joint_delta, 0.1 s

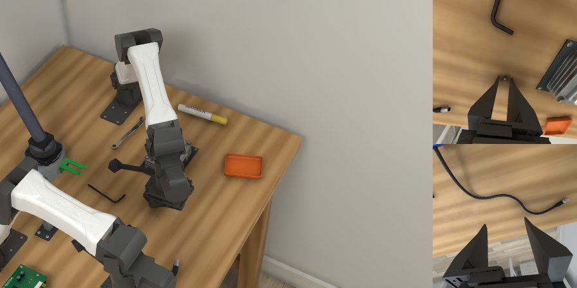R joints -1 26 74 81 87 4, 397 -294 115, -2 5 -100, 9 100 5, 75. L joints 45 32 88 60 92 48, 305 18 17, 2 2 -100, -5 100 2, 22. Camera 875 -861 1435, -28 59 -76, 89 45 3

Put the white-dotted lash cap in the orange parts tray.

L499504502493500500500
